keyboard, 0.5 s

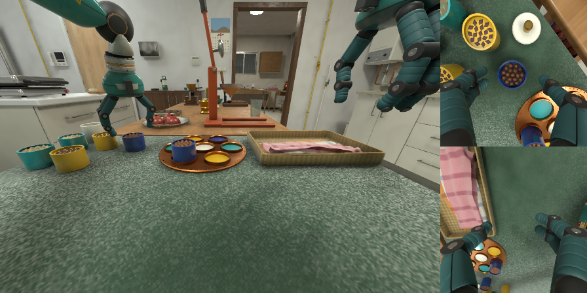R 217 13 234, 0 100 0, 1 0 -100, 71, tips 0 -45 145, 12 44 146, -12 44 147. L -259 107 424, -15 97 16, 72 -1 70, 83, tips 0 51 145, 12 -50 146, -12 -50 147. Base. Head 0 22. Camera 181, 0 38 93, 100 0 0

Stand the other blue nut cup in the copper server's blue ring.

L> f25 s2
